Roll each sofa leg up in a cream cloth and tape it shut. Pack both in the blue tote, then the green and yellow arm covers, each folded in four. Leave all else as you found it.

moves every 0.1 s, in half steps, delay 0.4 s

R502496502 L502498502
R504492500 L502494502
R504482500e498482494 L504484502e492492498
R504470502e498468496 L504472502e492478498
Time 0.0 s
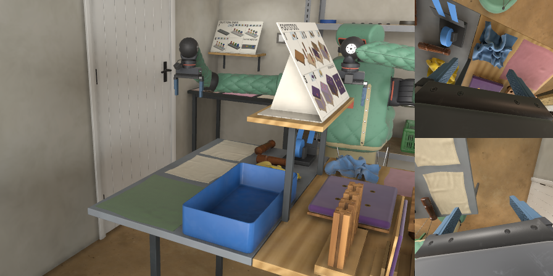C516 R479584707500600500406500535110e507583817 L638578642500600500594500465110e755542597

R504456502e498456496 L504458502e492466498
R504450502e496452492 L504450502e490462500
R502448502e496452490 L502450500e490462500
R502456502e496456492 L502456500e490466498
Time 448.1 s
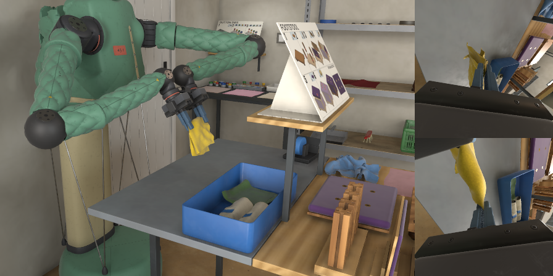C516 R485599617550582473572443461003e380577537 L499599642544581462572443461006e555529756

hold
hold
hold
hold
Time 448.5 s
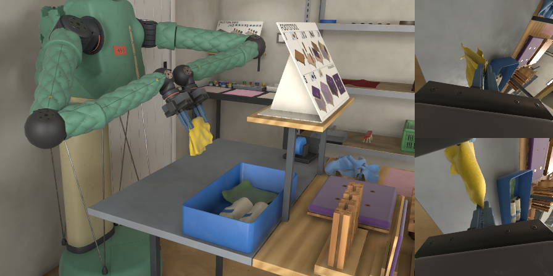C516 R485599617551582473572442462003e379577537 L499599643544581462572443461006e555529756

hold
hold
hold
hold
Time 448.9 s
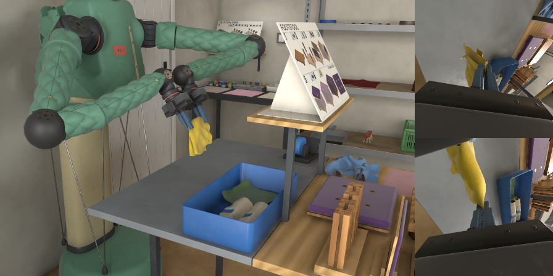C516 R485599617551582473572442461003e379577537 L499599642544581462572443461006e555529756

hold
hold
hold
hold
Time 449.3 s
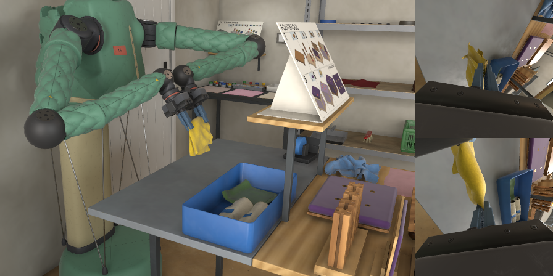C516 R485599617551582473572442461003e379577537 L499599643544581462572443461006e555529756

hold
hold
hold
hold
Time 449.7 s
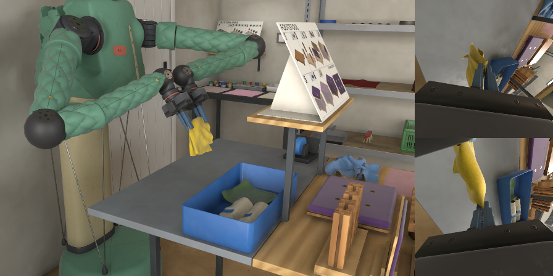C516 R485599617551582473572442461003e379577537 L499599643544581462572443461006e555529756

hold
hold
hold
hold
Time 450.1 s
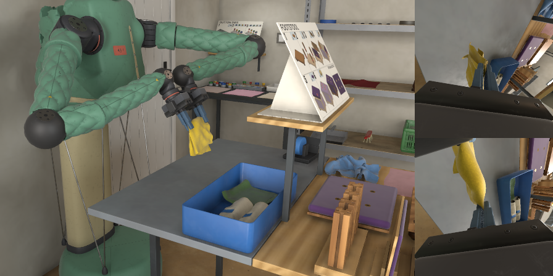C516 R485599617551582473572442461003e379577537 L499599643544581462572443461006e555529756

hold
hold
hold
hold
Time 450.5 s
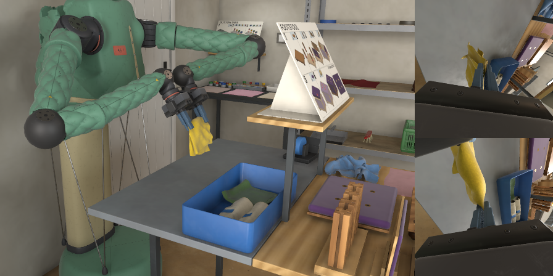C516 R485599617551582473572442461003e379577537 L499599643544581462572443461006e555529756

hold
hold
hold
hold
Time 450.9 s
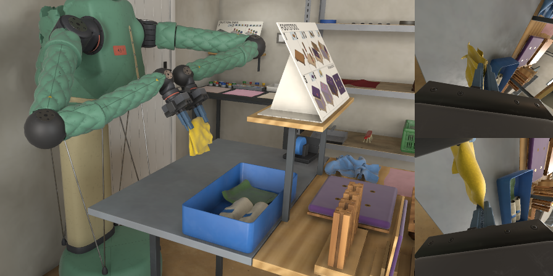C516 R485599617551582473572442461003e379577537 L499599643544581462572443461006e555529756

hold
hold
R510484470496500492500 L510484470496500490500
R523468438490500484500 L523468436490500482500
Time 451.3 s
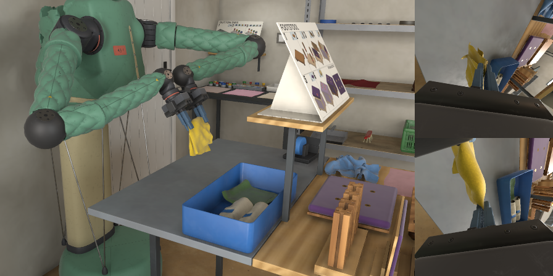C516 R485599617551582473572442461003e379577537 L499599643544581462572443461006e555529756

R527464418488500480500 L527464416488500480500
R527466416488500478500 L527466416488500480500e493484438
R529468416488500478500 L527468418488500478500e491482434
R529470420488500480500 L529470420488500478500e489490438
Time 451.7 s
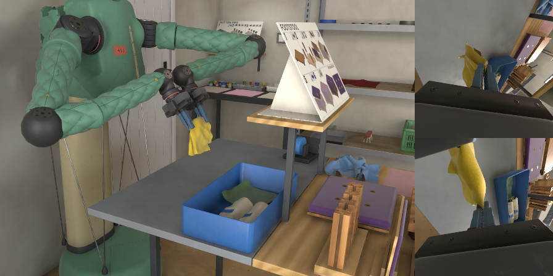C516 R487597613554579471570439463003e377576536 L501597638548578460569439462006e555529754

R531472422490500482500 L531472420488500480500e489490442
R533474422490500482500 L533474420488500482500
R537478422490500482500 L537478424490500484500
R541482425490500484500 L541484427490500484500
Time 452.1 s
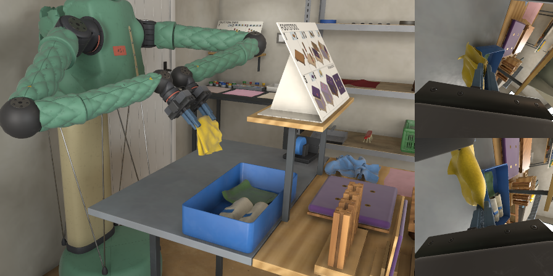C516 R493591594565567465559426468003e365567531 L507591619559567455559426467006e553525740

R547486429492500486500e496488496 L547486429492500486490e489498458
R555490433494500490500 L555490433494500490500e488498464
R563494439496500492500 L563494437496502494500e490500472
R567500445498498494500 L567502445496502496500e492510480
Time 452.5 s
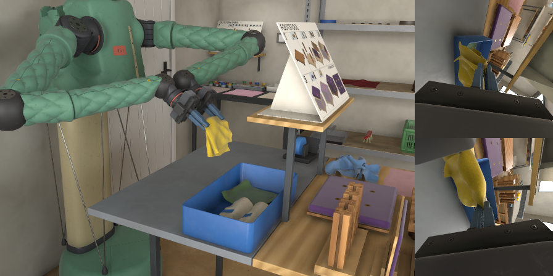C516 R501587576573556461549417474004e357561529 L515587601567556451549417473005e550523728

R569506453498500496500 L567508453496500496500e492514480
R565512461496500496500 L562514463496500496500e492514480
R556518471 L556520471
R544516477 L546518479
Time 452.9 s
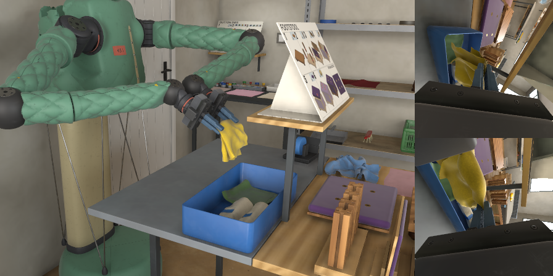C516 R514586561577549459543413477003e358560529 L528586586570549449543413476005e548522721

R522508490 L524510490
hold
R498496504
L498496504500500498500
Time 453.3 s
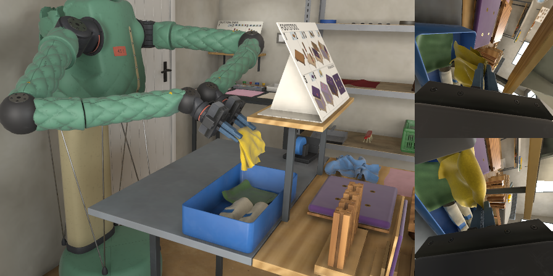C516 R528590552578547458542412478003e366564530 L541590577571547448542412477005e547523718

hold
hold
R502498504
R502496504
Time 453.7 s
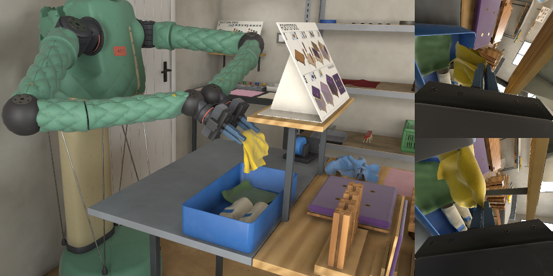C516 R529590551578547458542412478003e368565530 L543591577571547448542412478005e547525718

L500496504
hold
hold
hold
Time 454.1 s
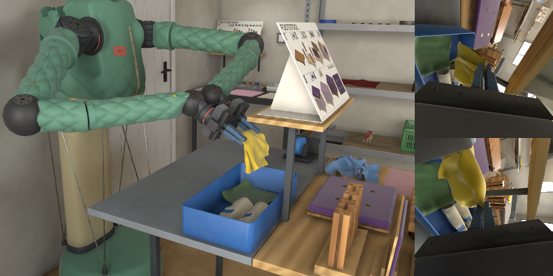C516 R530591552578547458542412478003e369565530 L543591577572547448541412477005e547525718

hold
hold
hold
hold
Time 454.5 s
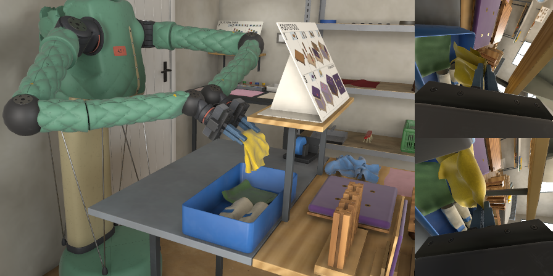C516 R530591552578547458542412478003e369565530 L543591577572547448541412477005e547525718

hold
hold
hold
hold
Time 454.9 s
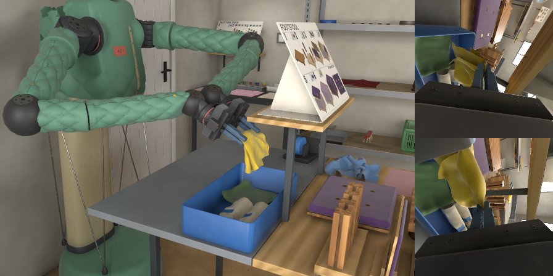C516 R530591551578547458542412478003e369565530 L543591577572547448541412477005e547525718

hold
R508502498 L510502496
R518510492 L520510490
R528524488500500498500 L530526486498500498500
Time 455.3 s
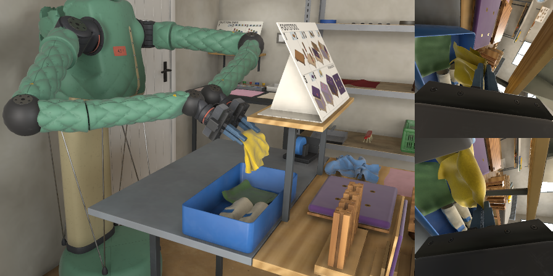C516 R530591552578547458542412478003e369565530 L543591577572547448541412477005e547525718

R536536484498500496500 L538538482498500496500e488532478
R540546483 L546550479e486536476
R538548480 L548550475e484538474
R538548482502500504500 L548550477500500504500e484538474
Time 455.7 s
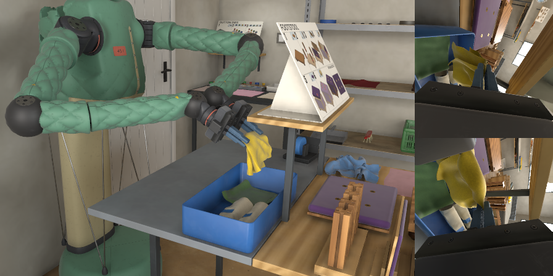C516 R533593550578547458542412478003e370566531 L546593575572547448541412477005e547526717

R536542484506500510500 L546544481504500510500
R532538490506500512500 L542538483506502512500
R524532492506500512500 L532532486506502512500
R516532496508500514500 L522528492508500514500
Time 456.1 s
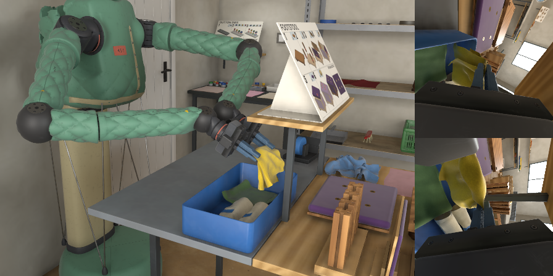C516 R542604545578546458541411478003e376571534 L557604569572546448540411478005e545532714

R508530498510500516500 L512526496510500516500
R502516500506500512500 L504514500506500512500
hold
hold
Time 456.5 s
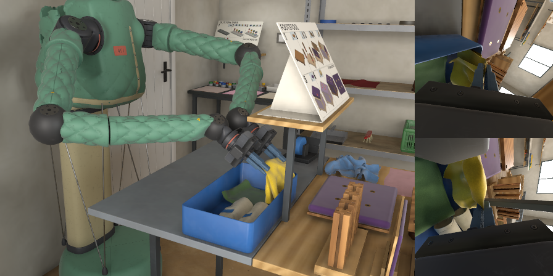C516 R548612543574554460547416475003e384573535 L565613565568553449547416474005e543536711

hold
hold
R500496502
hold
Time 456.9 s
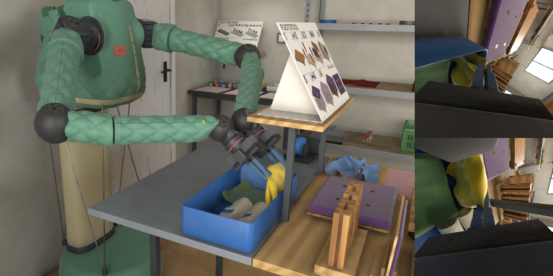C516 R549616542570561463554421471004e387572536 L566617564563561452554421471005e542537710

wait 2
R494502504504500506500 L492500506504500508500e492500482
R488510504508500514500 L482506510508500514500
R480514508510500518500 L472510514510500518500
R474518512510500520500 L464514518512500520500
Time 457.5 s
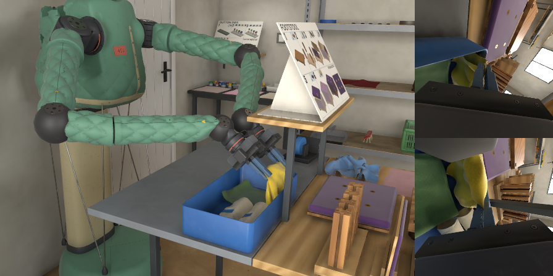C516 R549616542570561463554421471004e387572536 L567617565563561452554421471005e542537710

R470518514512500522500 L460516519512500522500
R466518514514500524500 L458518521514500524500
R464520516514500526500 L458522521514500526500
R464522518514500526500 L458522521514500526500e492514486
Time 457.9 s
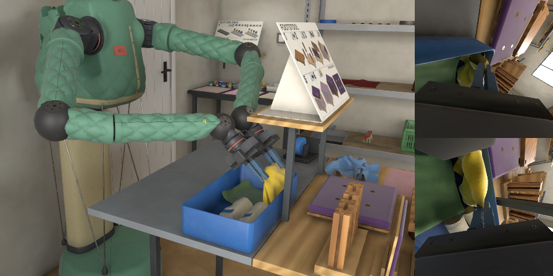C516 R546619543563570467562429467004e388570535 L562619566556570456562429466005e542535709

R466522520512500524500e520492500 L460524521514500524500e492516486
R468520518512500524500e520494502 L464522520512500522500e490520486
R480508512508500516500 L476514514508500516500
R492500506
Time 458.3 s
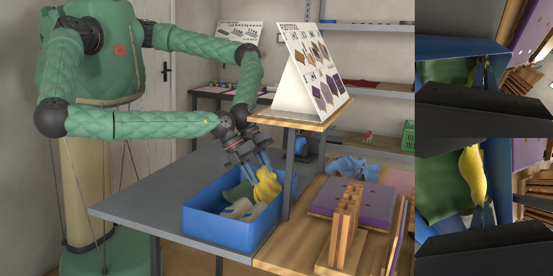C516 R539624546549583474573444461004e388567534 L553624570543583463573445460005e543536710

hold
hold
hold
hold
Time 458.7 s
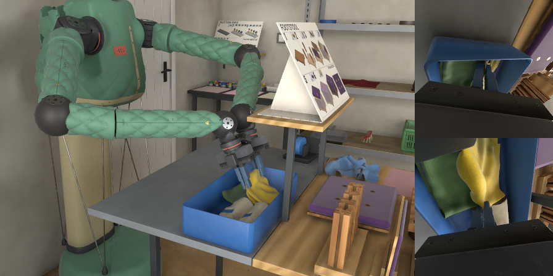C516 R534628548538591480580457457004e389565533 L547628573531590469580458457005e542537710

L498496504
L498494504
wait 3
R486508510506500512500 L486510510508500512500
R474518516514500524500 L472522518514500524500
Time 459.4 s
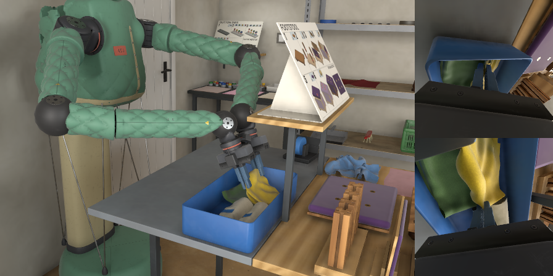C516 R534628548538590480580457457004e389565533 L547628573531590469580458457005e543537710

R470520518516500528500 L468524520514500528500
R472516518514500526500 L470520520514500526500
R474514518512500522500 L474516518514500522500
R478512516510500520500 L478512514512500520500
R482508512510500518500 L480510512510500518500
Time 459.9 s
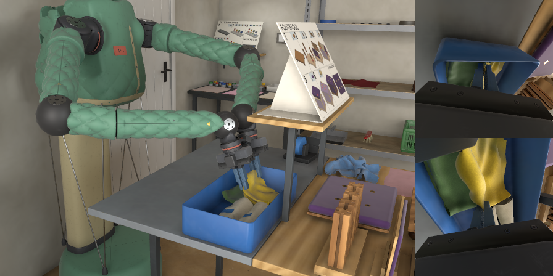C516 R531631549530594484583467455003e391565534 L544630575523594474583467455005e542539710

R488504508508500514500 L488506508506500514500
R494500504504500508500 L494502506504500508500
R498498504
hold
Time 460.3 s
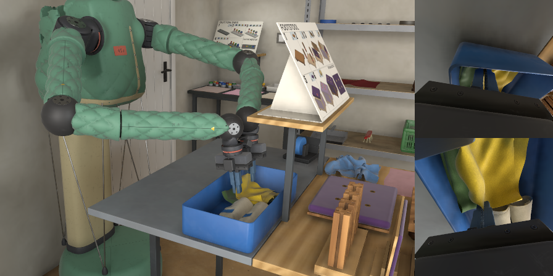C516 R526635553513599493587485453003e394565535 L539635578507598483587486453005e541544709

hold
R498496504500500500510 L498496504500500500510
R498496504500500502518 L498494504500500500516
R498494504 L496492504500500502500e492504484
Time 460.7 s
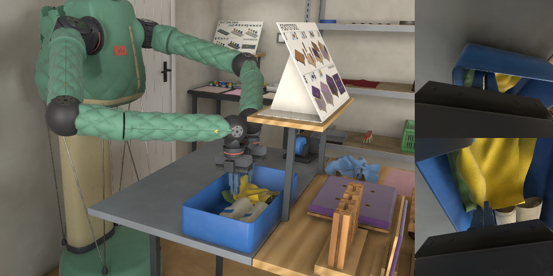C516 R524636553506600497588493453003e396566535 L537636578500599487588494452005e540546709

R496490504500500502500 L496490504502500502515
R494480504 L494482506
R494470506 L492472506
R492464508498500496500 L492462506498500498500
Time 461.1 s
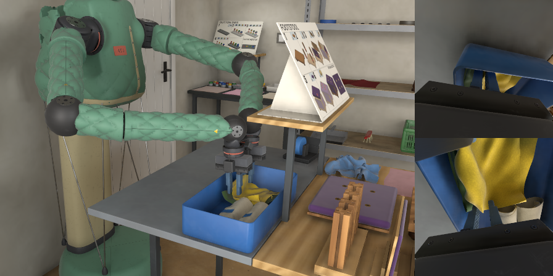C516 R524636553506600497588494453021e396566535 L537636579500599487588494452018e540546709

R490460508496500494503 L490458506496500494500
R490454506496500492500e490484492 L490454508494500490500
R492450506494500488509 L492450508492500488508
R490446508492500484500 L492446508490500486500e506470500
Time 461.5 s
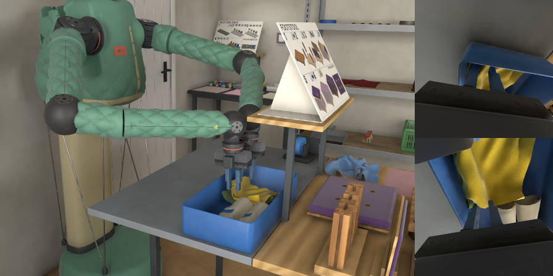C516 R523632554505600497588494453021e395565535 L536632579500599487588494452023e541544709

R490444508490500482510 L490444508490500482517e506462500
R486442508488500478500 L488440510488500478500
R482446508488500478500 L486448514488500478500
R488462506492500486500 L490464510492500486500
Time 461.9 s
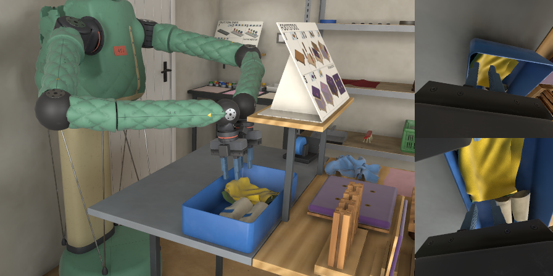C516 R521622555513599493587485454030e391561532 L534622580507598482587485453030e543538712

hold
hold
L500500502
hold
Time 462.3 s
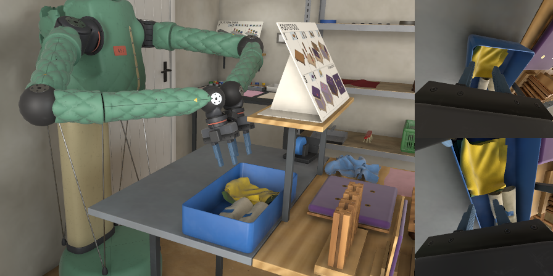C516 R518611556528595485583468455040e381557529 L532611582522594474583468455040e546528716

hold
R494494504 L496494504
R494494504 L496494504
hold
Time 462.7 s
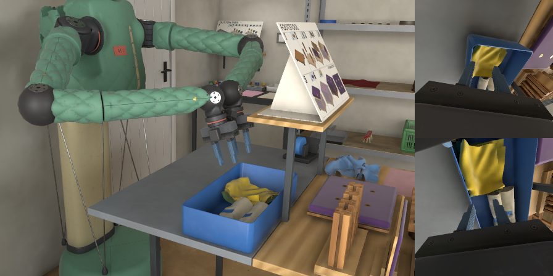C516 R518611556529595485583468455040e381557529 L532611582523594474583468455040e546527716

hold
hold
L498498504
R492490504500500500504 L494490510500500500506
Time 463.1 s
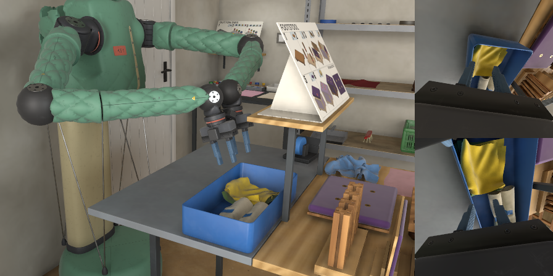C516 R517610556529595485583467455040e380556529 L531610582523594474583468455040e546527716

R480478508498500498500 L484478520
R466466510498500496518 L478466532500500500511
R452458511498500496500 L477462544
R442458509498500498515 L485464552500500500505
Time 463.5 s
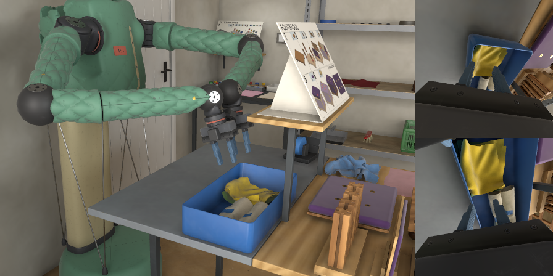C516 R517610556529595485583468455040e380556529 L531611582523594474583468455040e546527716

R432462507498500498500 L493466560e513482540
R422470505498500496514 L503470568500500500506e515484550
R416474501498500496500 L511474574e515492558
R412476499498500496514 L517478580500500504505e515496568
